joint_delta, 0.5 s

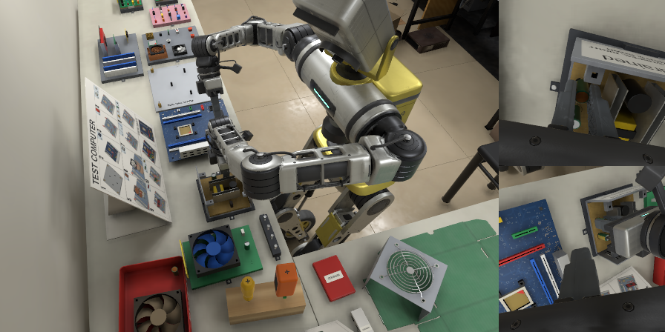R joints 1 65 6 131 -84 90 -133, 311 -243 170, 5 50 -87, 9 86 50, 0. L joints 89 -11 -114 84 92 -66 88, 342 -115 40, 0 0 -100, 11 99 0, 15. Torso joints 420. Base. Camera 539 559 996, -23 -56 -80, -92 39 -1

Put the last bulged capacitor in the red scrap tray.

R501500499500500500501500 L559532563540542442493486 B500500500
